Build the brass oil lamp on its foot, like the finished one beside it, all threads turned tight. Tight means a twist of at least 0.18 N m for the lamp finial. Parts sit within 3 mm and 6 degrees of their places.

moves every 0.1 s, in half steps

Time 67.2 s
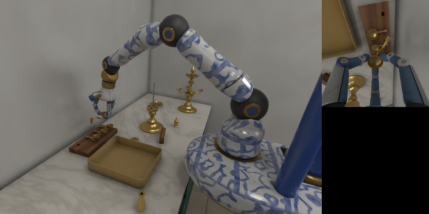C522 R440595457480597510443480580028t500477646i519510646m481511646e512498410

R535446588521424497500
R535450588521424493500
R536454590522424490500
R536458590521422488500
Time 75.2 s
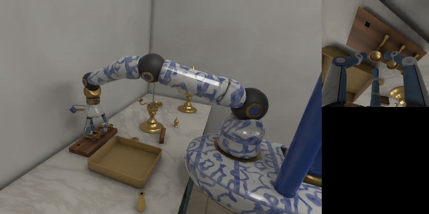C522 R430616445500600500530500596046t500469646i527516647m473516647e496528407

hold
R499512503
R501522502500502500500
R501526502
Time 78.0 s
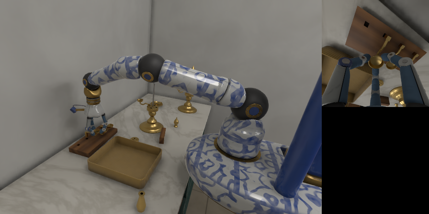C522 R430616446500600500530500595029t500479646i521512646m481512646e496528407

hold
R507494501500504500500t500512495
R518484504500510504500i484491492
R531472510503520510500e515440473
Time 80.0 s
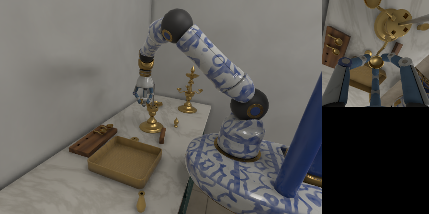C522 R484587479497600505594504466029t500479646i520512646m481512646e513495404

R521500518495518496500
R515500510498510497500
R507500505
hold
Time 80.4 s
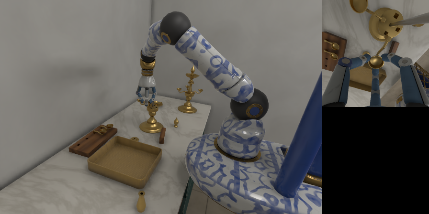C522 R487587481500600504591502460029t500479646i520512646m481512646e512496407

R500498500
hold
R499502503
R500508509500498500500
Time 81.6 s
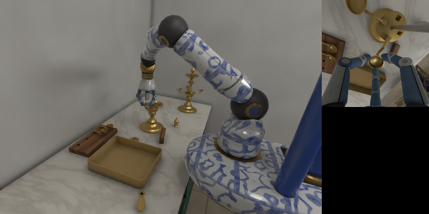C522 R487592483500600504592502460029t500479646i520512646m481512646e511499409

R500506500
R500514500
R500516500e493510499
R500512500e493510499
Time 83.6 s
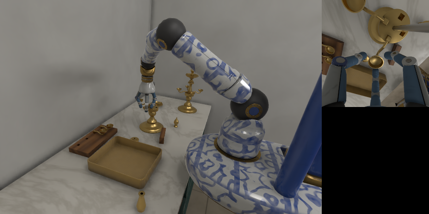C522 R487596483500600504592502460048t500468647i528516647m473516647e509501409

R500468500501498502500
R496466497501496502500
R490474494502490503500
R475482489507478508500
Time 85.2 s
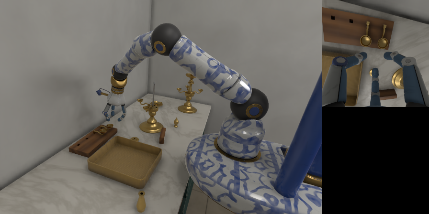C522 R445607464484598510558501582046t500469647i527516647m473516647e506505406

R440548478494452476500
R452538483491462480500
R461530487490470483500
R472522490493478488500
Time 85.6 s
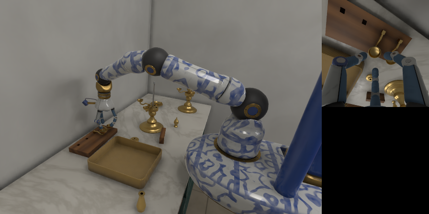C522 R436615461498600501534500594046t500469647i527516647m473516647e499523413

R481516495496484493500
R491508496
hold
hold
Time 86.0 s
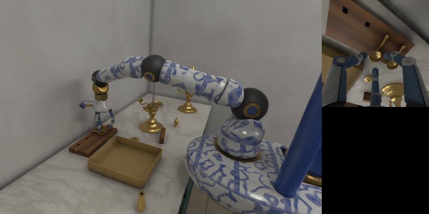C522 R434616460500600500530500596046t500469647i527516647m473516647e498530416

hold
R501510502
R501522502
R499526503
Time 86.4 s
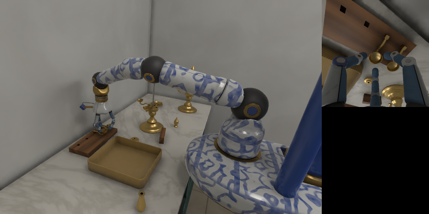C522 R434619460500600500530500595046t500469647i527516647m473516647e498531416

R498522501
R500518500
R503514501
R501508502
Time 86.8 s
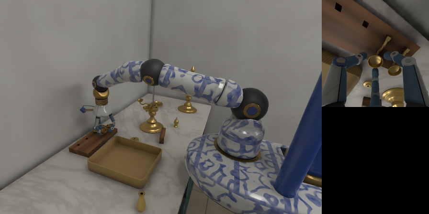C522 R434623460500600500530500595046t500469647i527516647m473516647e497533416

hold
hold
hold
R502498499
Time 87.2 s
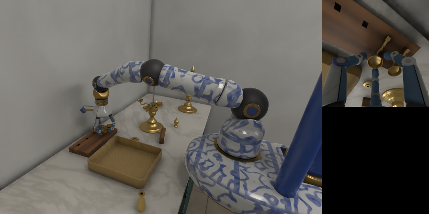C522 R434623460500600500530500595046t500469647i527516647m473516647e497534416

Rt500503500i497498500m503498500
Rt500505500i495497500m505497500
Rt500505500i495497500m505497500
Rt500505500i495497500m505497500
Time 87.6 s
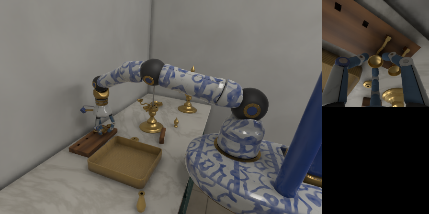C522 R434623460500600500530500595036t500474647i522513647m477513647e497533416

Rt500505500i495497500m505497500
R502500499t500505500i495497500m505497500
Rt500502499i496497498m505498498
Rt500507497i490494495m511494495
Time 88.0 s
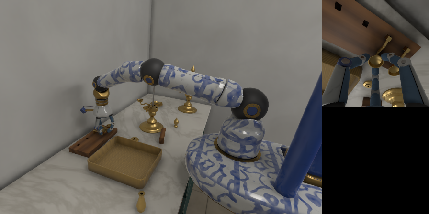C522 R434623460500600500530500595031t500476647i520512647m480512647e497533416

Rt500512494i484491491m516491491
Rt500513494i483491491m516491491
R500496500
R500484500
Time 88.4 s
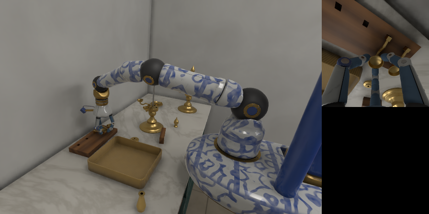C522 R434623460500600500530500595028t500478646i520511646m481511646e497533416

R500472500
R500468500
R500472500
R500482500
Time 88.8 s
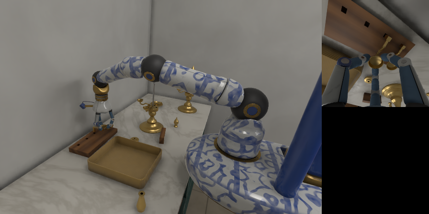C522 R434617460500600500530500596028t500478646i519511646m481511646e498529416

hold
hold
hold
R508488510501494502500
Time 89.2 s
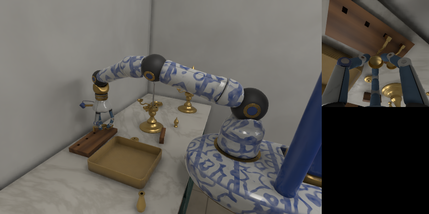C522 R434616460500600500529500596028t500478646i519511646m481511646e498529416

R514474522500486504500
R523458538499478507500e515460510
R528448551502470508500
R537438566505462509500
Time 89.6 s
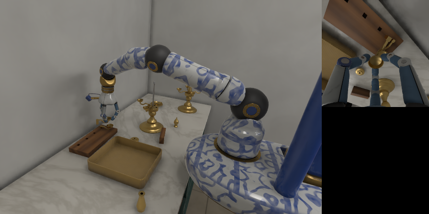C522 R439607469494600501511500599028t500478646i519511646m481511646e501521417

R544432576505458509500
R553432583506460506500
R556436585506462503500
R559442586506462503500
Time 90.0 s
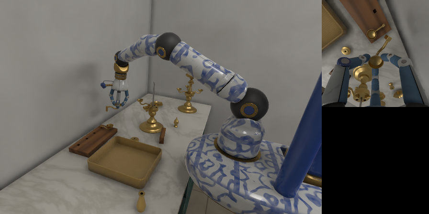C522 R450594486489599503482496598028t500478646i519511646m481511646e509511426

R562444587505462502500
R565448588507464501500
R567452588507464501500
R572458584506464499500
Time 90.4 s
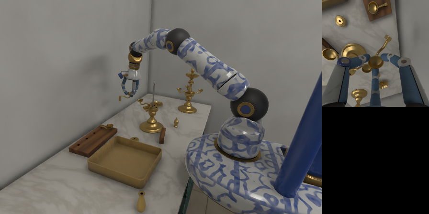C522 R464583505488599504457491590028t500478646i519511646m481511646e517507436

R576462584507464496500
R581468581506462494500
R587476578505458493500
R591490569504456491500
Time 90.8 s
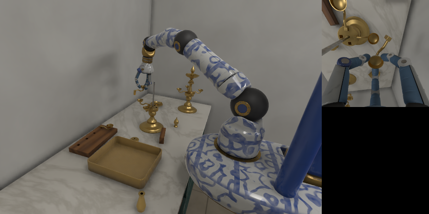C522 R482577521490599505432490573028t500478646i519511646m481511646e526507446

R593502556501454490500
R586516535499456489500
R573528512497460490500
R555534492496466493500e508486498
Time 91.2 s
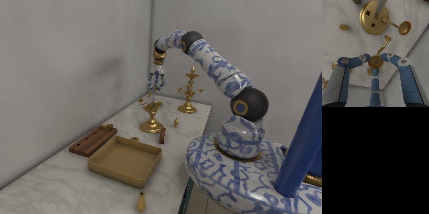C522 R499582527496600502413496549028t500478646i519511646m481511646e533508452

R539534480494474494500
R523528480495482496500
R512518484498490497500
R506508490498496497500
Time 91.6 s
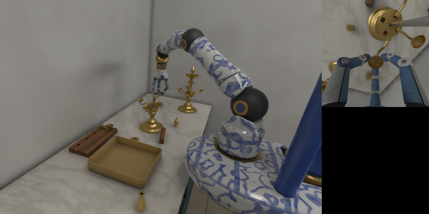C522 R503587523499600499408499538028t500478646i519511646m481511646e533505451

R503502496499498498500
hold
hold
R500506496498500501500
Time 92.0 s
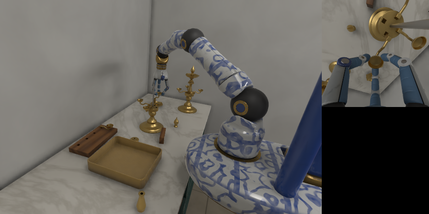C522 R504587523499600498407500538028t500478646i519511646m481511646e533505451

R500512491
R501514493498498501500i483492491m515491493
R498512497
R500514500
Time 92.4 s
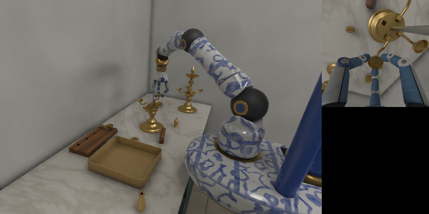C522 R504590522499600497407500537028t500478646i519512646m480510646e533505451

R500512500
R500506500
hold
R500500500
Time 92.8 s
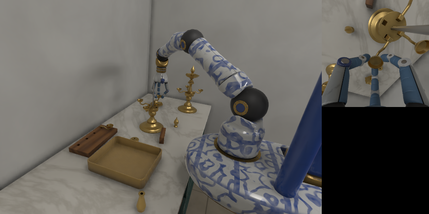C522 R504592522499600497407500537028t500478646i518512646m480510646e533506451

Ri485491492m517492492
R500498500
R500488500503500501500
R499478503503498501500
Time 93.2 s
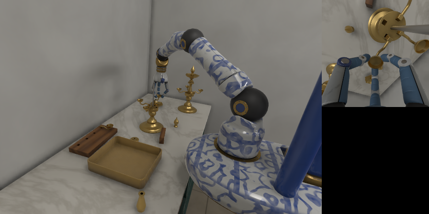C522 R503590522498600498407499537028t500478646i519512646m480510646e533505451

R498478505503494498500
R498486508505490497500
R496494505
hold
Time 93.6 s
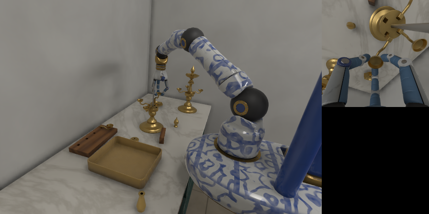C522 R503588523500600501405499532028t500478646i519512646m480510646e533505450

hold
hold
R503504496497500499500
R504510491496500500500i485490493m517493492
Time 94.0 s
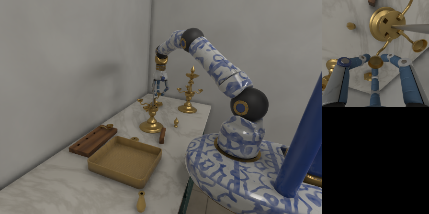C522 R503588523500600500405500532028t500478646i519512646m480510646e533505450

R503512494496500500500
R501512497
R499514498
R499512498
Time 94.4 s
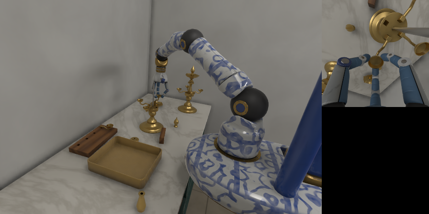C522 R503591522500600498405500532028t500478646i520511646m481512646e533506451

hold
R502502499
hold
R500500500m515491492
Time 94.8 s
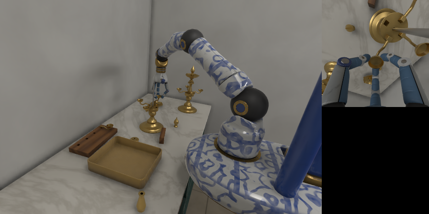C522 R503592522500600498405500532028t500478646i520511646m481512646e533506451

R500502500
R500508500i483492491
R499514498
R499516498
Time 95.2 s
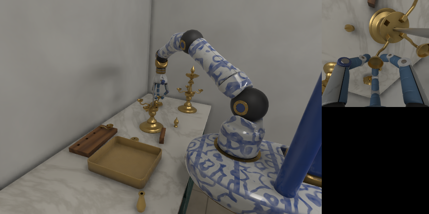C522 R503594522500600498405500532028t500478646i518510645m480511646e533507451

R500516500i486493494m517491492
R500512500
R500508500t500508496i490495496m513493494
Rt500503499i497498499m505498498
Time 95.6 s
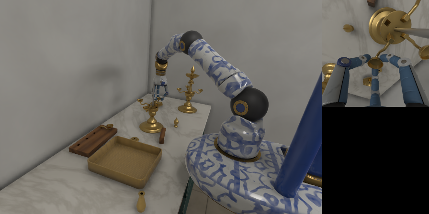C522 R503596522500600498405500532028t500479645i517510645m479511647e532507452

Rt500499500i501500500m500500499
Rt500498500i501501500m499500500
Rt500498500i501501500m499500500
Rt500498500i502501500m499501500
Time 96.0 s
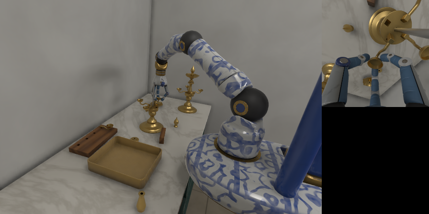C522 R503596522500600498405500532032t500476645i519511645m477512647e532507452

Rt500494500i505503500m495503499
Rt500493501i507504501m495504500
hold
Rt500497501i504502501
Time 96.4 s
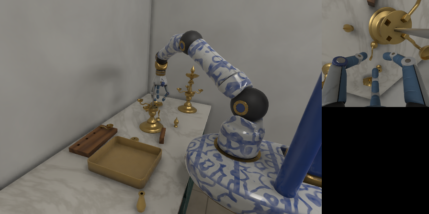C522 R503596522500600498405500532045t500469646i526515646m472516647e532507451

hold
Ri502501501
hold
hold
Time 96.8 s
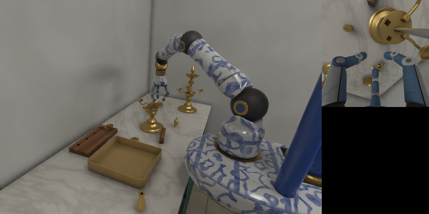C522 R503596522500600498405500532048t500469647i528516647m472516647e532507451

hold
hold
hold
hold
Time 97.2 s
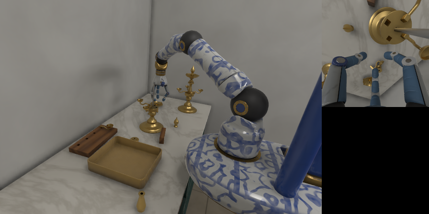C522 R503596522500600498405500532048t500469647i528516647m472516647e532507451

hold
R500480500i499500500m501499500
R497460502501500502500
R485440506505506504500
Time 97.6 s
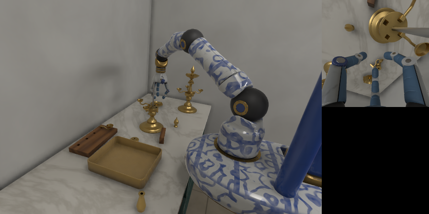C522 R503590522499600499405499533047t500469647i527516647m473515647e533506451

R471430509508514510500
R447432511514526517500
R426444511519538526500
R410470499518546529500
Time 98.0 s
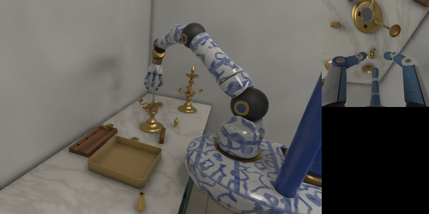C522 R490577525486598511416482551046t500469647i527516647m473515647e533501446

R404494484515550531500
R406518467508554527500
R410534454502554524500
R418548443495552519500
